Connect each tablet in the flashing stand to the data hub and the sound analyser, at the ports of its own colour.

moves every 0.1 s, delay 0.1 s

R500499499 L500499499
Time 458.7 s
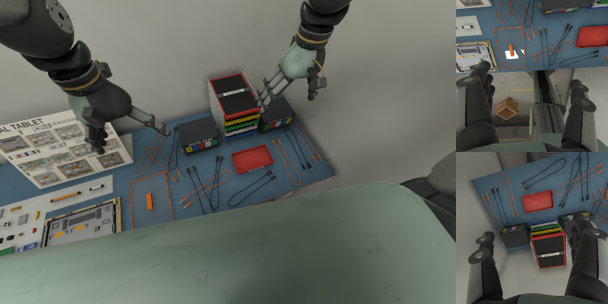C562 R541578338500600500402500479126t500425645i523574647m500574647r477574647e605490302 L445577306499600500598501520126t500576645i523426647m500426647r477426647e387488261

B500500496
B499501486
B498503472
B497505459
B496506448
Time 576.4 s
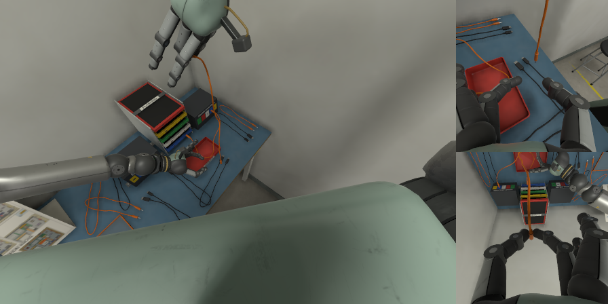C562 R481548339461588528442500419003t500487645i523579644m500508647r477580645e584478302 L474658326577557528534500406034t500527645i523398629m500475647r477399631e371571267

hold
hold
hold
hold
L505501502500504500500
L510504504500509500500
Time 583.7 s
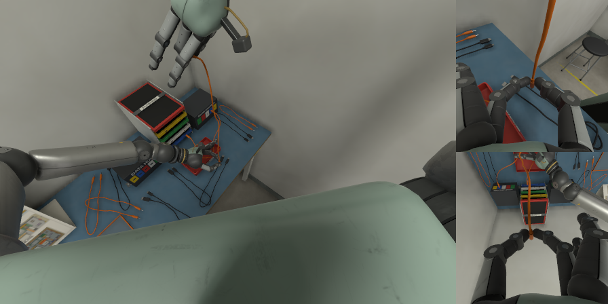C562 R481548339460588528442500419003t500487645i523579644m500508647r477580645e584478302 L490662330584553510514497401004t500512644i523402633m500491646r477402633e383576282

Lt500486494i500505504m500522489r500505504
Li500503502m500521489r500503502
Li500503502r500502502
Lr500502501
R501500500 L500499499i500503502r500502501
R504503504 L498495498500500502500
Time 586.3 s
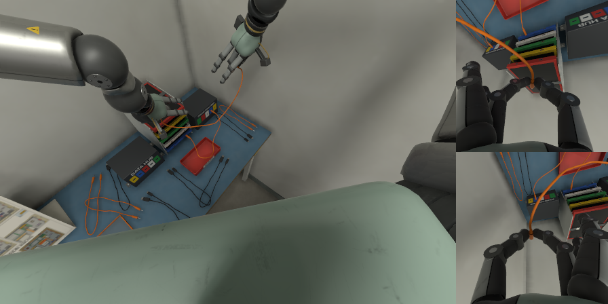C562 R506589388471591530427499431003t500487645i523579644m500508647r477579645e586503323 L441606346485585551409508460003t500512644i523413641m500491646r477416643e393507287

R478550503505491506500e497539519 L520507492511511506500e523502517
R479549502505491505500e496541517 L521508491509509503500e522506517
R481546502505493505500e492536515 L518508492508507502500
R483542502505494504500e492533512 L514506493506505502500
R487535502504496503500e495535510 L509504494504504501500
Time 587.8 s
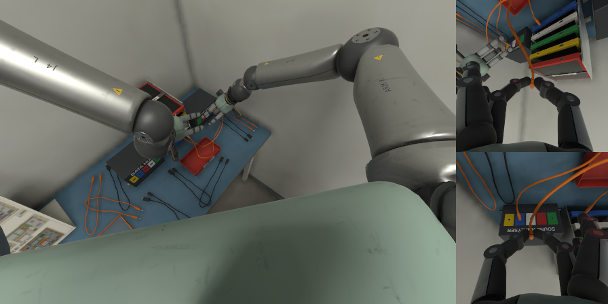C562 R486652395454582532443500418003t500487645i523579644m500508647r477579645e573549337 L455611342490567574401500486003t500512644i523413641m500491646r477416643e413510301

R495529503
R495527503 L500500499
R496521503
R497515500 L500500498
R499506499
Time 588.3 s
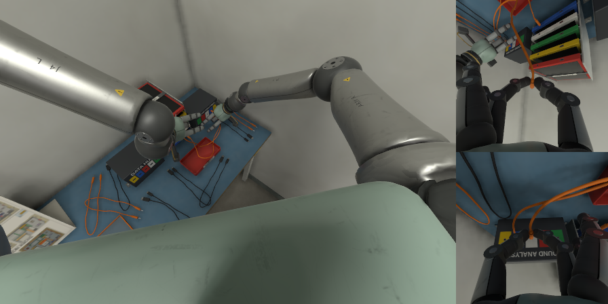C562 R483668397453582532443500418003t500487645i523579644m500508647r477579645e565562336 L455612342490567574401500486003t500512644i523413641m500491646r477416643e413511301

R500501499
hold
hold
hold
R498497500500500501500
R496496502501500502500
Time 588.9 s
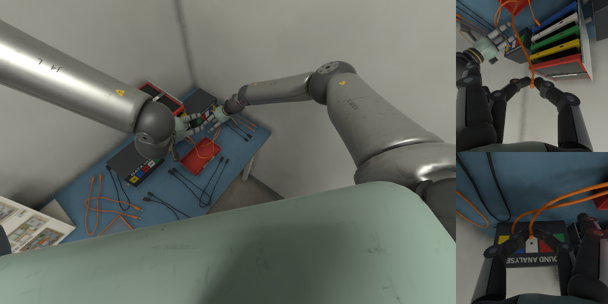C562 R482670397453582533443500418003t500487645i523579644m500508647r477579645e564564336 L455612342490567574401500486003t500512644i523413641m500491646r477416643e413511302

R496496503
R496497502501500501500
R496498502
R497499501
R497500501
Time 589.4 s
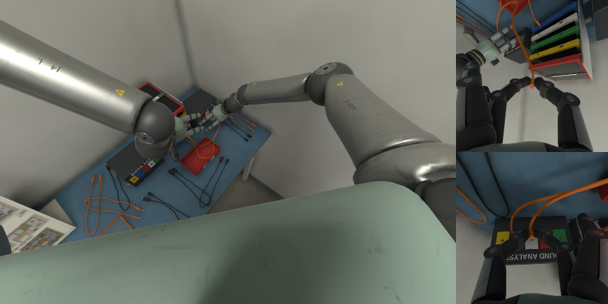C562 R480669399451581534443500418003t500487645i523579644m500508647r477579645e563565336 L455612342490567574401500486003t500512644i523413641m500491646r477416643e413511302

R497500502
R496500502
R496500502
R497500502
R497499501
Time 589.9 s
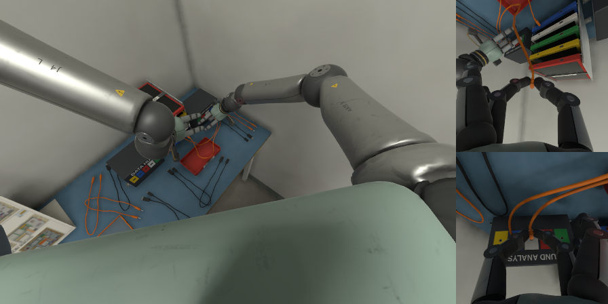C562 R478670401451581533443500418003t500487645i523579644m500508647r477579645e561566336 L455612342490567574401500486003t500512644i523413641m500491646r477416643e413511302

R497498501
hold
hold
hold
R498498500
R496497501
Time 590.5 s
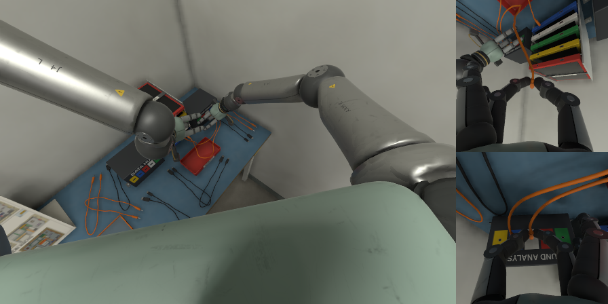C562 R477670401451581533443500418003t500487645i523579644m500508647r477579645e559566336 L455612342490567574401500486003t500512644i523413641m500491646r477416643e413511302

R495496502
R495496502
hold
R496497501
hold
hold
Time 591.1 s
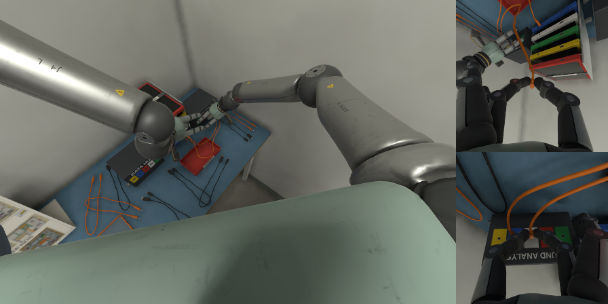C562 R476669402452581533443500418003t500488644i523579644m500508647r477579645e558566336 L455612343489567574401500486003t500512644i523413641m500491646r477416643e413511302

hold
R497498501t500515493i500499501m500475486r500499500
R498499500t500512495m500480490
R499499500t500504498i500499500m500493497r500501500
Rt500499500i500500499m500501500r500501500
R498499500i500501499
Rt500499500
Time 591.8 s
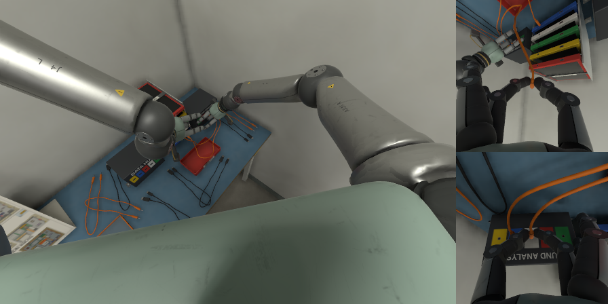C562 R476669402452581533443500418005t500487644i523577645m500509647r477580645e558566336 L455612342490567574401500486003t500512644i523413641m500491646r477416643e413511302

Rt500499500m500500499
Rt500497500m500502500
Rt500497500m500503500
Rt500497500
Rt500499500m500501500
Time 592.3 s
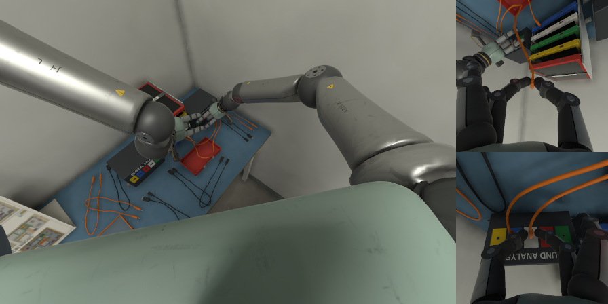C562 R476669402451581534443500418011t500483645i523579644m500512647r477580645e558566336 L455612342490567574401500486003t500512644i523413641m500491646r477416643e413511302

Rt500501500
R502496498t500502500
R503493496t500501500i500524485m500498500r500523484
R507492494t500504500m500494500
R510492492t500504500
R513495491500500499500t500504500m500494499
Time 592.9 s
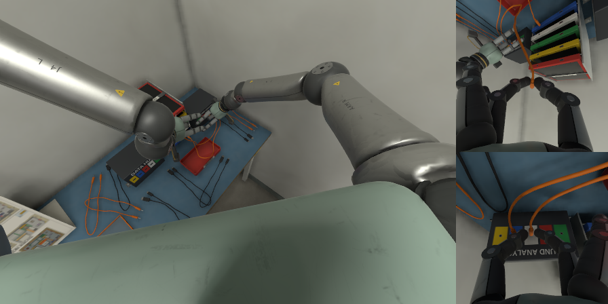C562 R478667400452581534443500418007t500485645i523599633m500510647r477598633e561565336 L455612342490567574401500486003t500512644i523413641m500491646r477416643e413511302

R515498492499500499500t500504500m500495499e509494501
R511502494t500504500m500497500
R506505495t500504500
R502509497500500499500t500505500m500497500
R499509499t500505500m500495500
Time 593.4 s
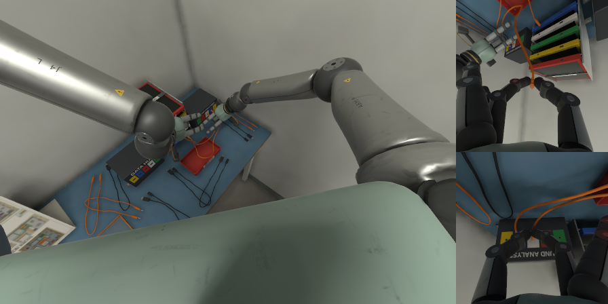C562 R484668397452581533443500418000t500490645i523602629m500506647r477602629e567562336 L455612342490567574401500486003t500512644i523413641m500491646r477416643e413511302

R497505501t500505500
R495501502t500506499
R493500503t500507499
R492499505t500505498m500493497
R490497505t500511495i500498502m500484493r500496503
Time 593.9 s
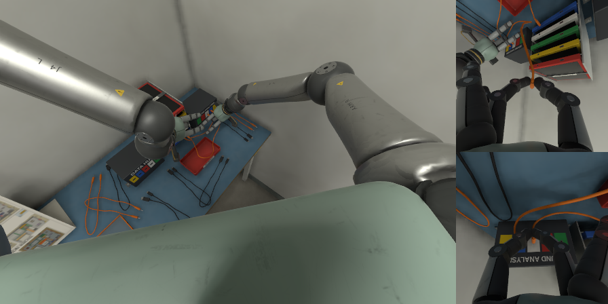C562 R482670399453582533443500418000t500491647i523602629m500505648r477602629e563564337 L455612343489567574401500486003t500512644i523413641m500491646r477416643e413511302

R489496505t500516491i500495505m500476486r500494505
R487495506t500520489i500494505m500471483r500494505
R485493507i500493505r500494505
R487494506i500494505r500494505
R487495506i500493505r500493505
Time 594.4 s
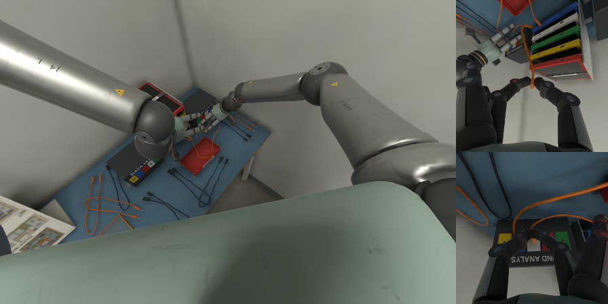C562 R480670400454583532443500418000t500492646i523595635m500503647r477595635e559565337 L454612343489567574401500486003t500512644i523413641m500491646r477416643e412511302

Ri500493504r500493504
R488497505i500494504r500493504
R494498502i500493504r500493504
R500499499i500493504r500493504
R500499498r500493504
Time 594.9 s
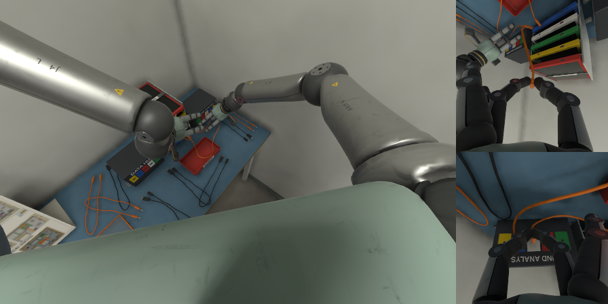C562 R480670400454582533443500418000t500492646i523586641m500503647r477585641e560565337 L454612343489567574401500486003t500512644i523413641m500491646r477416643e412511302

R499499499i500496502r500494503
Ri500496502
Rr500497501
Ri500497501
hold
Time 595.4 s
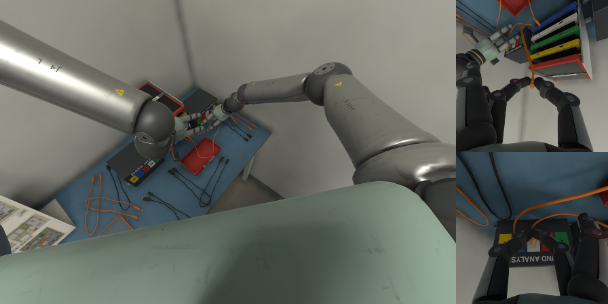C562 R481670399453582533443500418000t500492646i523580645m500504647r477578645e562565336 L455612343490567574401500486003t500512644i523413641m500491646r477416643e413511302

Ri500498500
hold
hold
hold
hold
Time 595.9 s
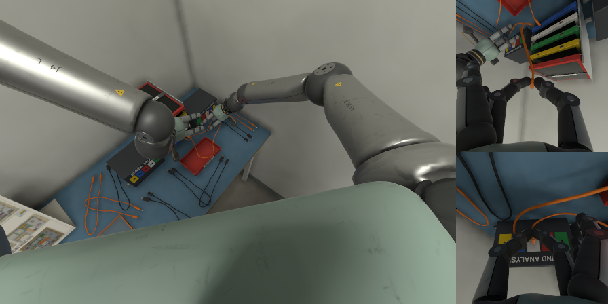C562 R481670399453582533443500418000t500492646i523577645m500504647r477577645e562565336 L455612343490567574401500486003t500512644i523413641m500491646r477416643e413511302

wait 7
R499499499t500517491i500503499m500475485r500503499
R500499499t500508495i500513494m500488492r500512494
R501497498t500497499i500520489m500503498r500521487
R501494497t500494499i500517489m500509499r500519487
R501488498t500494500i500513491m500509500r500513491
R501481497i500509493m500506500r500508494
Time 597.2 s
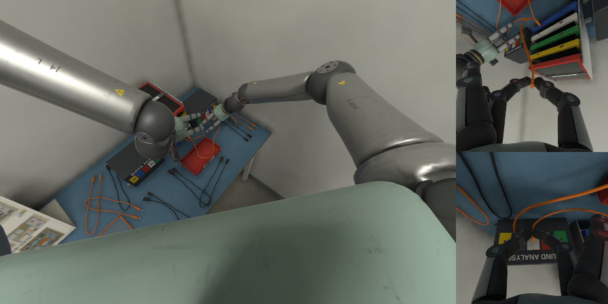C562 R482668398453582533443500418001t500489645i523595635m500508646r477597634e564564336 L455612342490567574401500486003t500512644i523413641m500491646r477416643e413511301

R501471497e506479503
R501464496
R502460497m500500501
R501459496
R501458497 L501500499
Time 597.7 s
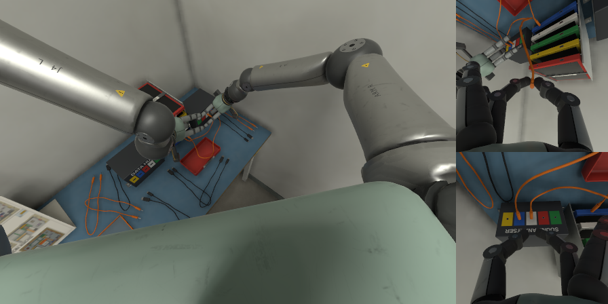C562 R483651398453582533443500418009t500486645i523602630m500513647r477602629e570553337 L455612342490567574401500486003t500512644i523413641m500491646r477416643e413511302

R499459498499499499500 L501501500500499500500
R495458499499498499500e498473500 L503503501499496500500
R491456499500498500500 L505506503499493500500
R486453501500497500500 L508510506499489499500e535503511
R482449503499495499500 L510514508498485499500e548500511
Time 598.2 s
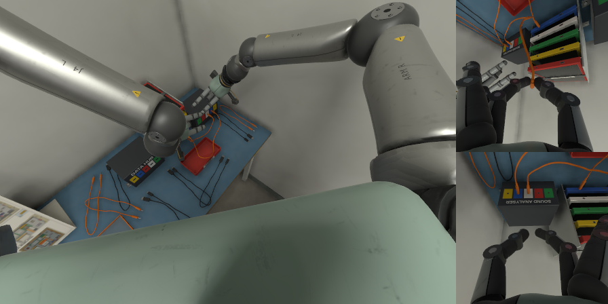C562 R480628397453582532445501416009t500486645i523602630m500513647r477602629e573538337 L456615344484568572402500478003t500512644i523413641m500491646r477416643e419512304

R479448504499495499500 L512516510498483500500e554500509
R477447504500495500500 L512517511499482500500e550508508
R476447504500494500500 L512517511500482500500e540518508
R476449504500494499500 L511517511500482500500e532525508
R475449504500495499500 L510520512500482501500e530530507
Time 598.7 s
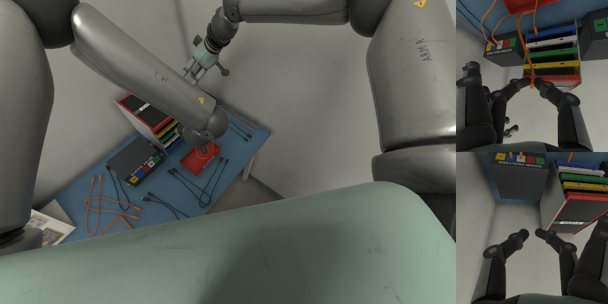C562 R468599400450582526454500411009t500486645i523602630m500513647r477602629e564524336 L461624351462569562415500447003t500512644i523413641m500491646r477416643e444515309

R477451503500495500500 L507524512501483501500e528534506
R482460502500496500500 L503528512502486501500e522536505
R487469502500497500500 L500530512501490501500
R490479501500497500500 L496532511501493500500
R494487500 L492531509501496500500
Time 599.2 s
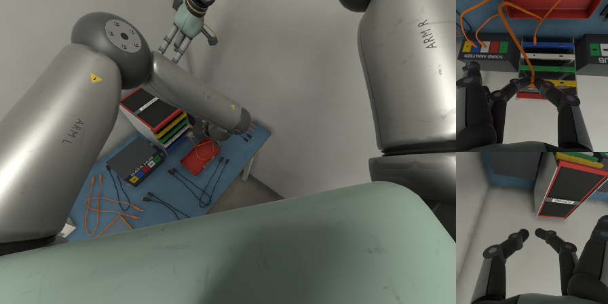C562 R458578402448583521461500408009t500486645i523602630m500513647r477602629e551514332 L464639358445567550432500427003t500512644i523413641m500491646r477416643e459533312

R496494499 L491531508e495533503
R498497498e494502500 L490530508e488536502
Re496501500 L489530507500500500500e487535501
L490527506e489534499
L492522505e487527499
